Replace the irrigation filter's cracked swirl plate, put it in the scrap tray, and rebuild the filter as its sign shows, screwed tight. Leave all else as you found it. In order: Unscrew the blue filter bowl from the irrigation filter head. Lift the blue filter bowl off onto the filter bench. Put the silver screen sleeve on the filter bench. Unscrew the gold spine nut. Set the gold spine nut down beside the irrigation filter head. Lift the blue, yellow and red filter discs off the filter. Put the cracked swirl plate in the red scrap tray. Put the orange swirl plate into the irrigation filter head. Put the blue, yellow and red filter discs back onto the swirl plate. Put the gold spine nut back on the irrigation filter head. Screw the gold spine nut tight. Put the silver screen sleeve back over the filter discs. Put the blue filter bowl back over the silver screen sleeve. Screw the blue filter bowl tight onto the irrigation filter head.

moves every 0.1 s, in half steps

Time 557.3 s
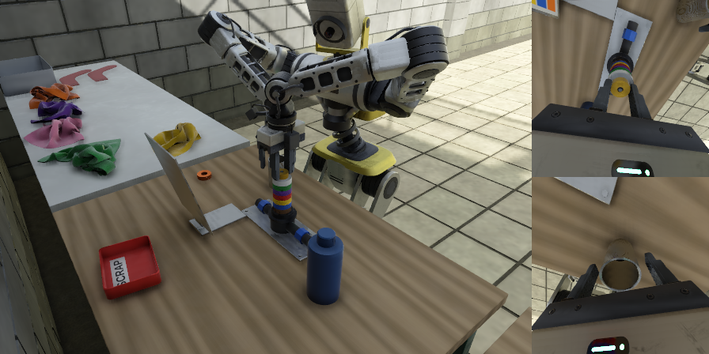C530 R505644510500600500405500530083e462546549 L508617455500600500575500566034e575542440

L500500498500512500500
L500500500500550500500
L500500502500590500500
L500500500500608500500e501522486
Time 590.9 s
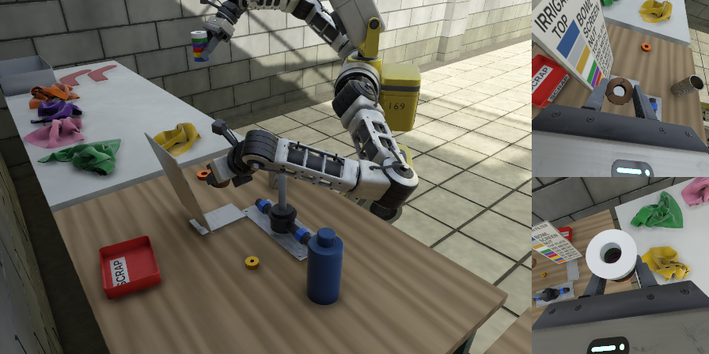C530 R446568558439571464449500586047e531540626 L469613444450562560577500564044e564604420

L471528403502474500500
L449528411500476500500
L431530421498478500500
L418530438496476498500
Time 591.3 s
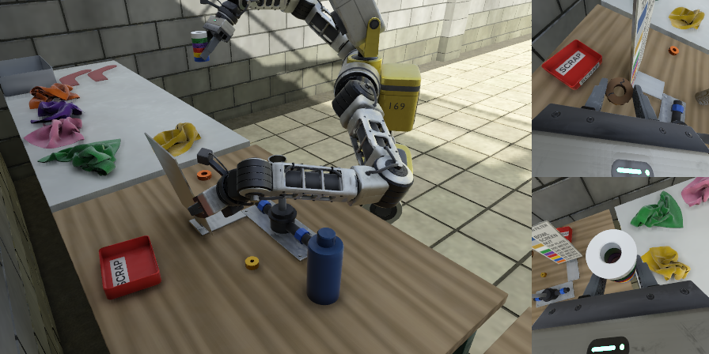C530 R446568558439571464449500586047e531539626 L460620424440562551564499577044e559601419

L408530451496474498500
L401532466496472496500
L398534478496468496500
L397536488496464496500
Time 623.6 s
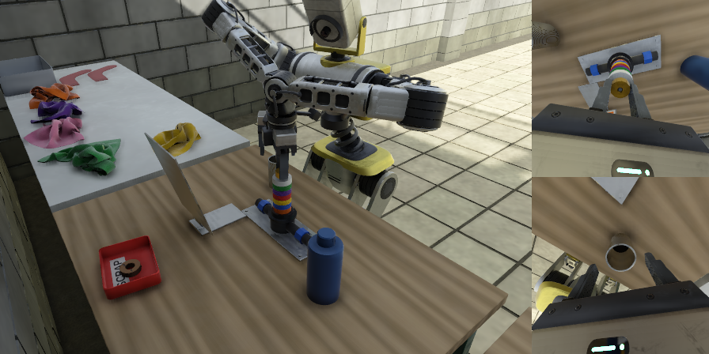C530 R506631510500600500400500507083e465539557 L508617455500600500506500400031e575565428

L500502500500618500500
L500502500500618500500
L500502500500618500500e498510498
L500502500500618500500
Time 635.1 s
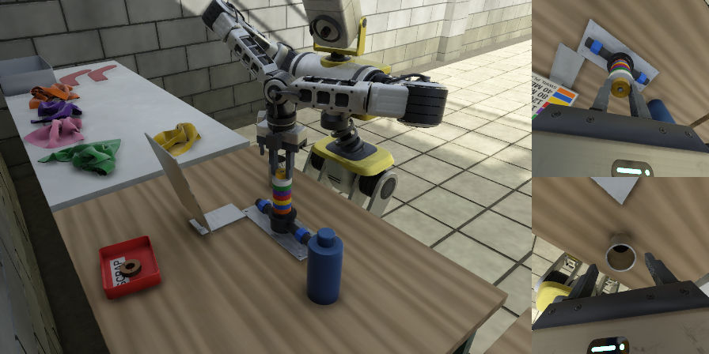C530 R506631510500600500400500507083e465539557 L508617455500600500578500438031e575564428

L500500500500612500500e498510498
L500500500500612500500
L500500500500612500500
L500500500500610500500
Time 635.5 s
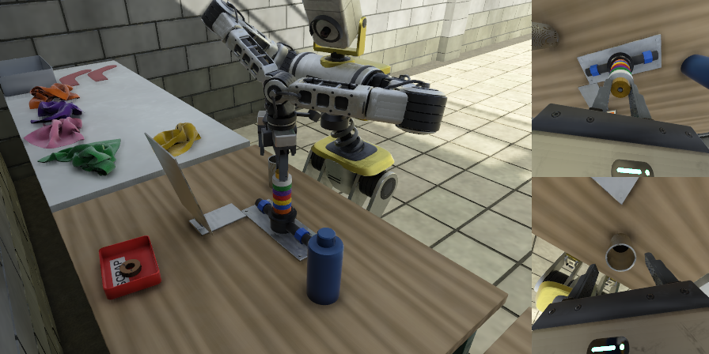C530 R506631510500600500400500507083e465539557 L508617455500600500505500400031e574567428

L500500500500610500500e496506500
L500500500500612500500
L500500500500612500500
L500500500500612500500e500508498
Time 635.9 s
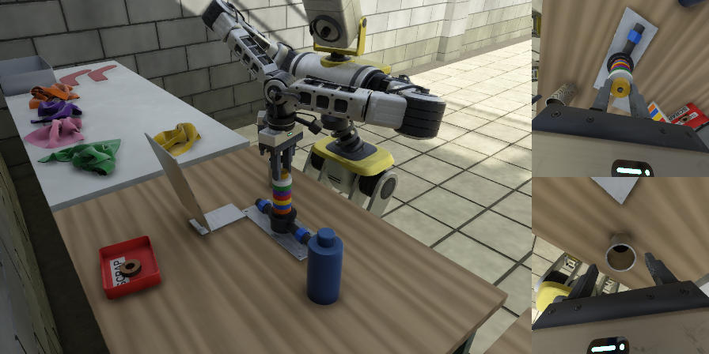C530 R506631510500600500400500507083e465539557 L508618455500600500429500429031e574569427

L500500500500612500500
L500500500500612500500
L500500500500610500500e500508498
L500500500500610500500
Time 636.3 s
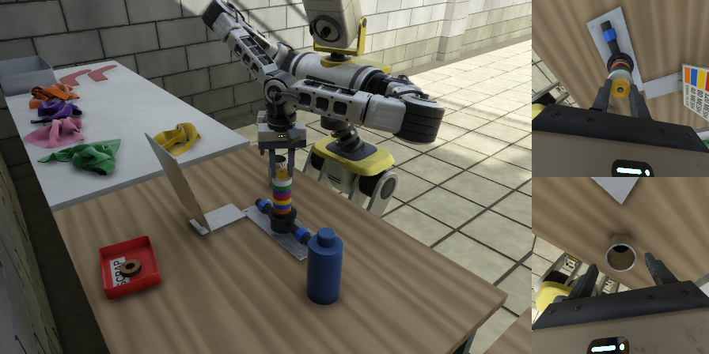C530 R506631510500600500400500507083e465539557 L508618455500600500400500506031e573571427

L500500500500612500500
L500500500500612500500e498504500
L500500500500612500500
L500500500500612500500
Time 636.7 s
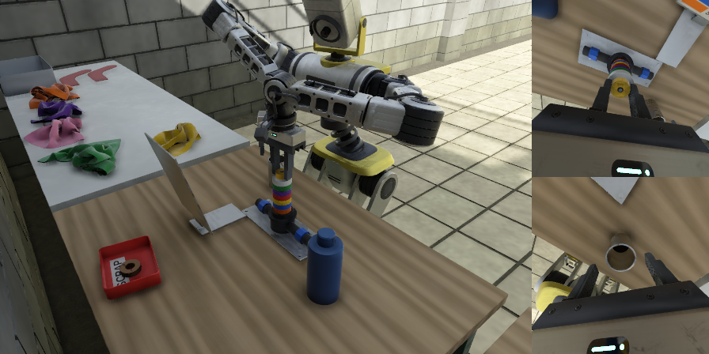C530 R506631510500600500400500507083e465539557 L508618455500600500438500578031e573573427

L500500500500612500500
L500500500500604500500e498504500
L500500500500564500500
L500500500500522500500
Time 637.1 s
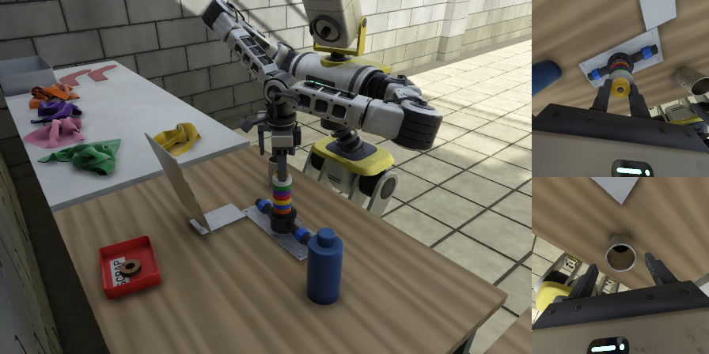C530 R506631510500600500400500507083e465539557 L508618455500600500502500600031e573574427

hold
hold
L500500500500498500511
L500500500500490500500
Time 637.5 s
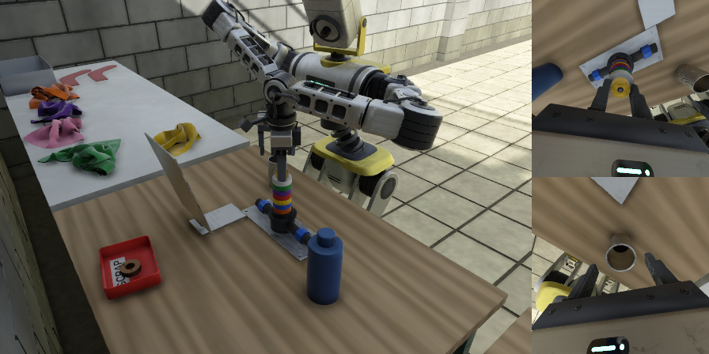C530 R506631510500600500400500507083e465539557 L508618455500600500503500600042e573574427

L500500500500450500500
L500500500500408500500
L500500500500388500500e500490502
L500500500500384500500
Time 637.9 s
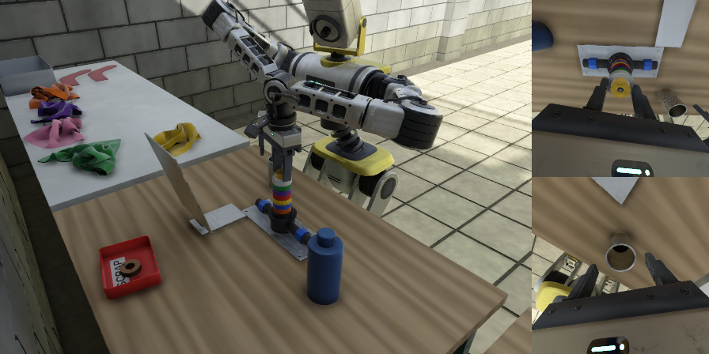C530 R506631510500600500400500507083e465539557 L508618455500600500448500585042e573573427

L500500500500384500500
L500500500500386500500e502488502
L500500500500386500500
L500500500500384500500
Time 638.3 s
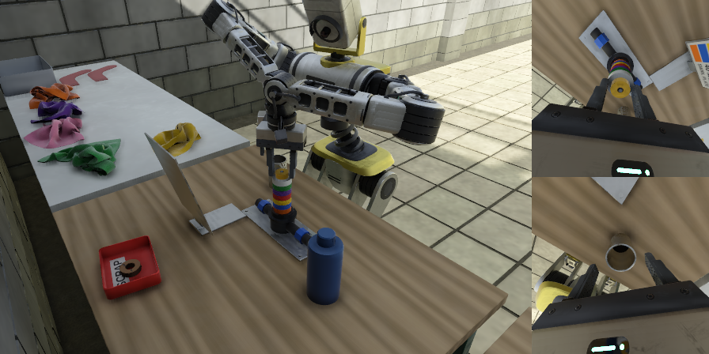C530 R506631510500600500400500507083e465539557 L508618455500600500401500515042e574571427

L500500500500384500500e502488502
L500500500500384500500
L500500500500384500500
L500500500500384500500
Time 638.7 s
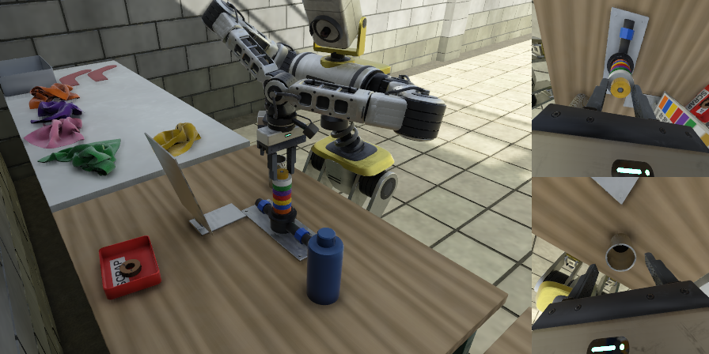C530 R506631510500600500400500507083e465539557 L508618455500600500425500434042e574569427

L500500500500386500500e502486502
L500500500500386500500
L500500500500384500500
L500500500502384500500e502486504
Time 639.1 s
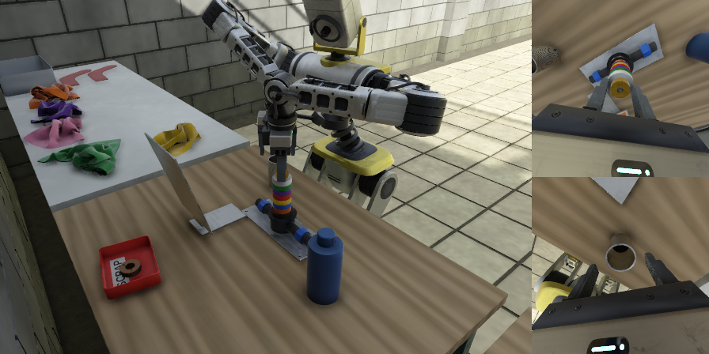C530 R506631510500600500400500507083e465539557 L508618455500600500503500400042e574567428

L500500500502384500500
L500498500500384500500
L500500500500386500500
L500500500500386500500e502484504
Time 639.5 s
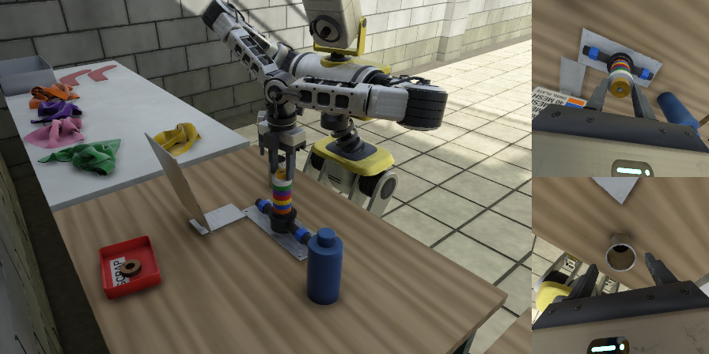C530 R506631510500600500400500507083e465539557 L508618455500600500578500438042e575565428

L500500500500384500500
L500500502500384500500
L500500500500384500500e502486504
L500500500500392500500
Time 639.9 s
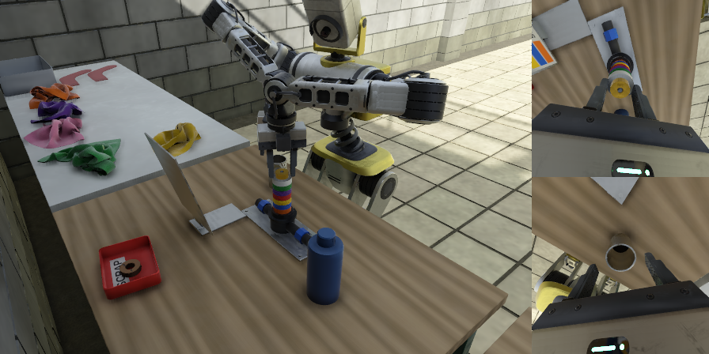C530 R506631510500600500400500507083e465539557 L508618455500600500598500520042e575561429

L500500500500426500500
L500500500500464500460
L500500500500490500460
L500500500500508500469
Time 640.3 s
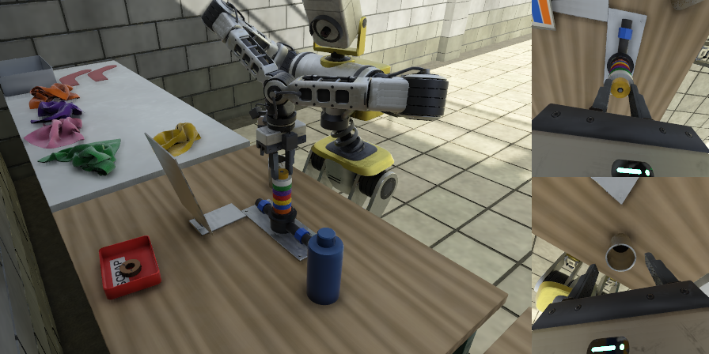C530 R506631510500600500400500507083e465539557 L508618455500600500585500553031e575560430

L500500500500548500500
L500500500500586500500e500506498
L500500500500604500500
L500500500500606500500
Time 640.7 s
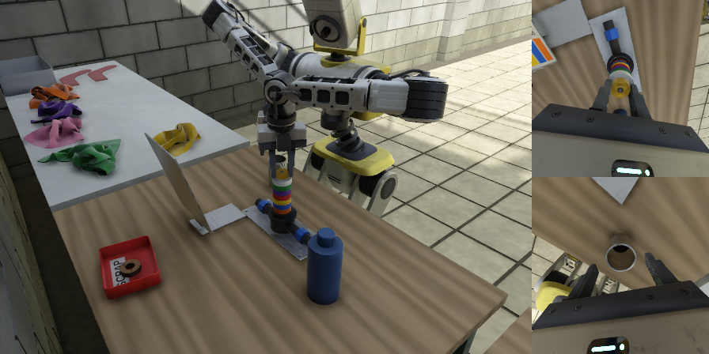C530 R506631510500600500400500507083e465539557 L508618455500600500600500502031e575562429

L500500500500606500500
L500500500500608500500e500508498
L500500500500608500500
L500500500500608500500
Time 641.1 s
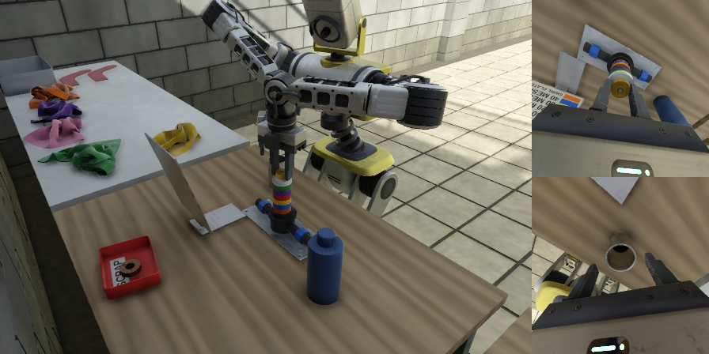C530 R506631510500600500400500507083e465539557 L508618455500600500570500429031e575565428

L500500500500606500500
L500500500500606500500e498508498
L500500500500608500500
L500500500500608500500
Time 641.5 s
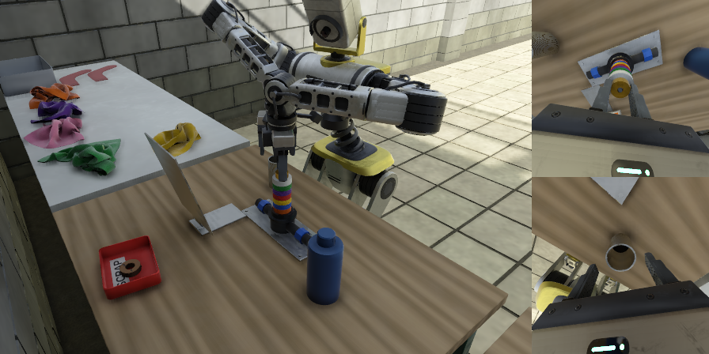C530 R506631510500600500400500507083e465539557 L508618455500600500497500400031e574567428

L500500500500608500500e498504500
L500500500500608500500
L500500500500606500500
L500500500500606500500
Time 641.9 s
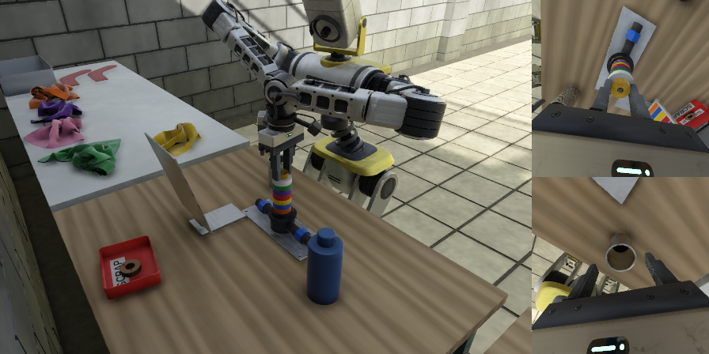C530 R506631510500600500400500507083e465539557 L508618455500600500425500433031e574569427

L500500500500608500500e500508498
L500500500500608500500
L500500500500606500500
L500500500500604500500e498504500
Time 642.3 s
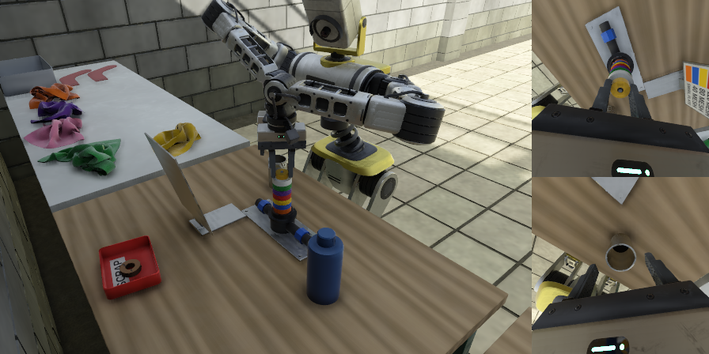C530 R506631510500600500400500507083e465539557 L508618455500600500400500508031e573572427

L500500500500590500500
R500502500 L500500500500576500500
R500520500 L500500500500568500500
R500540500 L500500500500566500500
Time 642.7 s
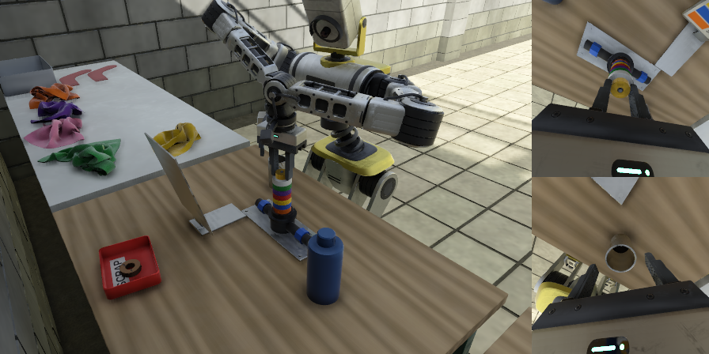C530 R506633510500600500400500507083e464540556 L508618455500600500422500563031e573573427

R498546500 L500500500500568500500
R498542500 L500500500500568500500e500500500
R500534498 L500502500500566500500
R500524498 L502502500500566500500
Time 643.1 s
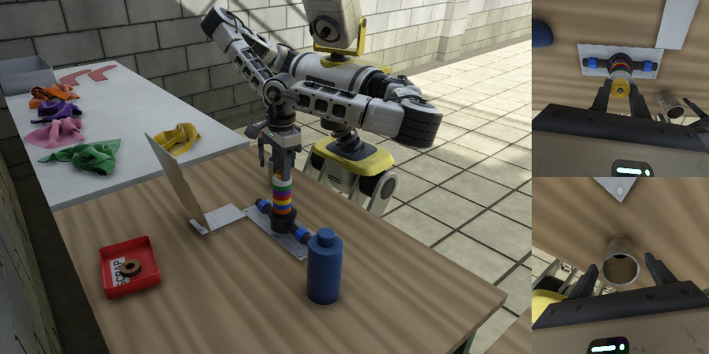C530 R506642510500600500400500507083e464544551 L508618455500600500461500592032e573574427

R500512500 L502502500500544500500
hold
R500500500 L500500500
hold
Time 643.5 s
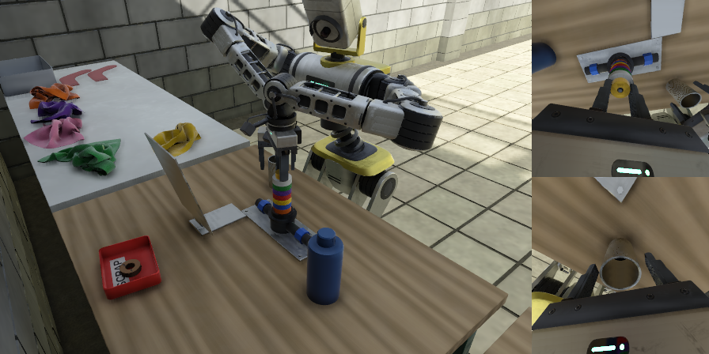C530 R506644510500600500400500507083e464544550 L508618455500600500479500598031e573574427

L500500500500506500500
L500500500500526500500
L500500500500548500500
L500500500500558500500
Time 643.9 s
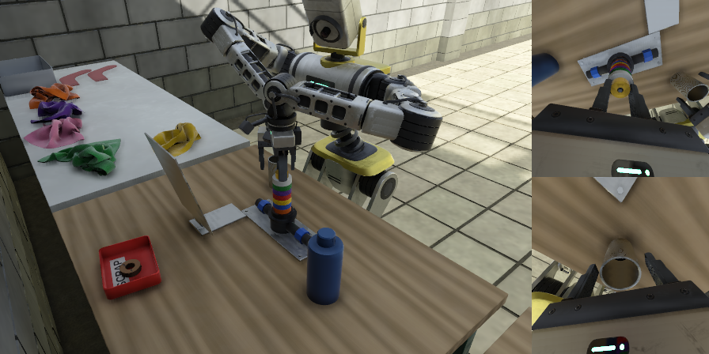C530 R506643510500600500400500507083e464545550 L508618455500600500496500600031e573575427

L500500500500560500500e500500500
L500500500500540500500
hold
hold
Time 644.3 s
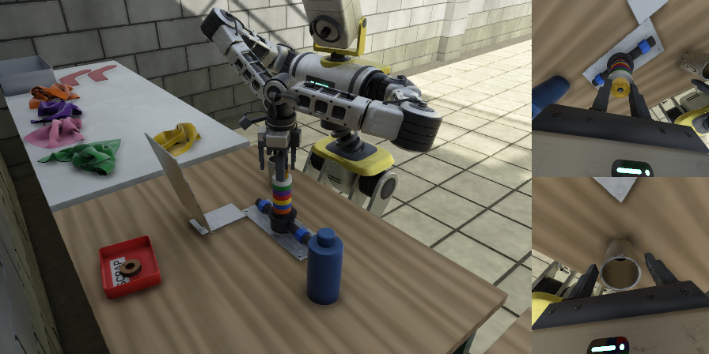C530 R506643510500600500400500507083e464544550 L508618455500600500523500597031e573575427

R500500500500500500471 L500500500500502500523
hold
hold
hold
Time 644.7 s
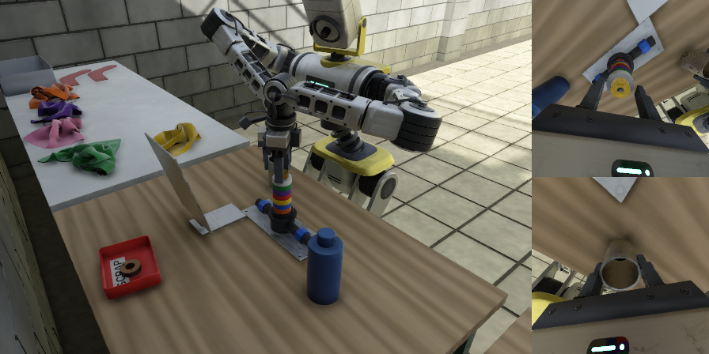C530 R506643510500600500400500507057e464544550 L508618455500600500524500597054e573575427

L500498500
R500500500500500500495 L500480500
R500496500 L500462496
R500474498e503484512 L506456484500490500500
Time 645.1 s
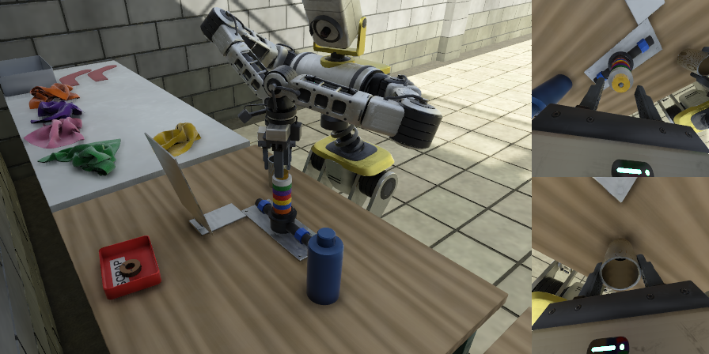C530 R506643510500600500400500507057e464544550 L508613455500600500523500597054e572573427

R501446492e504474524 L511460467500474500500
R500420476500504500500e503474526 L519472450500446500500
R501414466502506500500 L522482440500428500500
R500444476e491504509 L514492459500450500500
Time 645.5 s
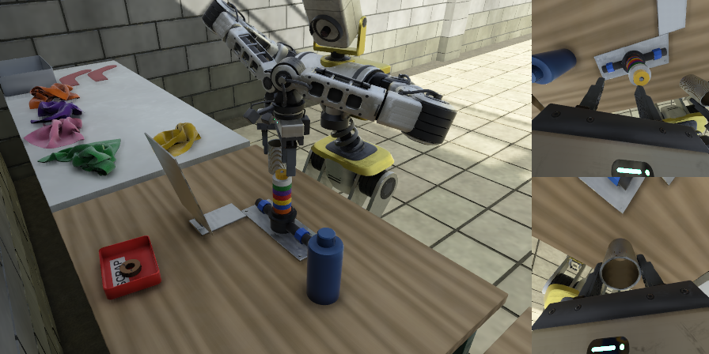C530 R506626505500600500400500510057e465539555 L512607444500600500483500598054e578571426

R501482492e476530502
Re468544497 L498498500
Re468546497
R501484488500502500500e477540492 L505500486500482500540
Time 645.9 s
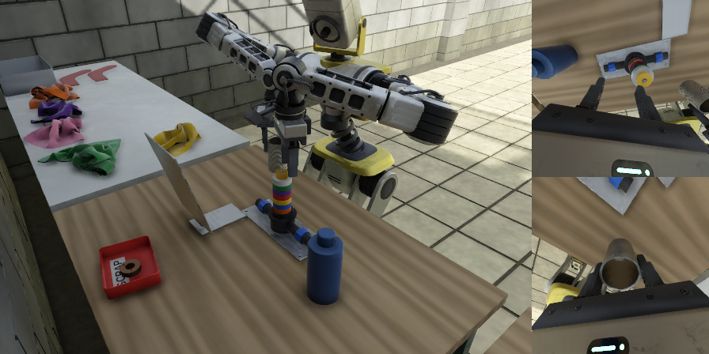C530 R506625505500600501400500510057e459547555 L512607443500600500479500598054e579571426

R502448462500506500500e497514486 L514498461500442500540
R502422440500510500500 L522498442500414500537
R505418430500510500500 L524500436500406500500
R505424424500510500500 L522502436500404500500e528496501
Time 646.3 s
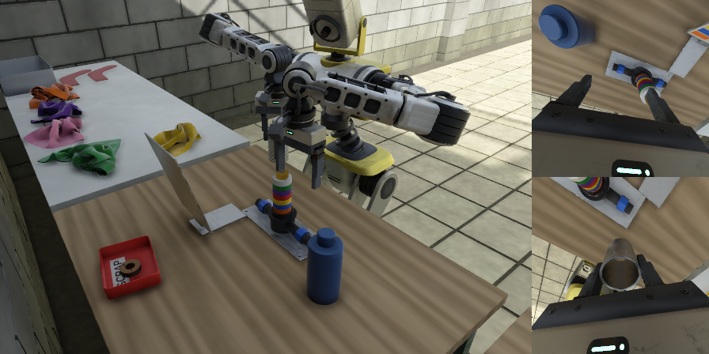C530 R506609491500600501401500517057e462547550 L516606431500600500425500566096e585572426

R504430418500510500500 L522504438500404500500
R503440410498510500500 L522506438500404500500
R504452402498510502500 L522508436500404500500
R504468400498508502500 L522510436500404500500
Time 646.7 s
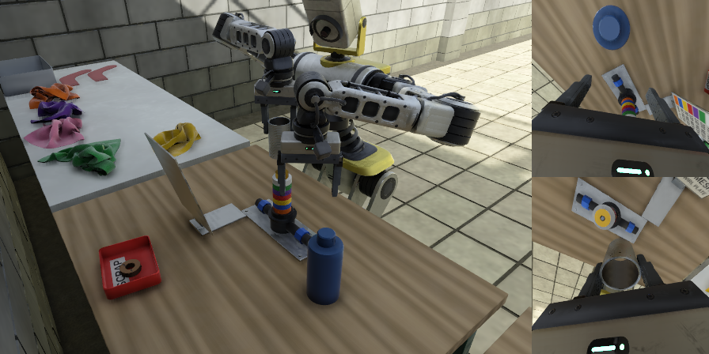C530 R507597471500600501403500524057e474546538 L521608417500600501400500498096e590572426

R503486404498506500500 L522512436498404500500e516498502
R502502420498504500500 L522514436498410498500
R499508446 L525518432500424500500
R499508470 L522524442500446500500
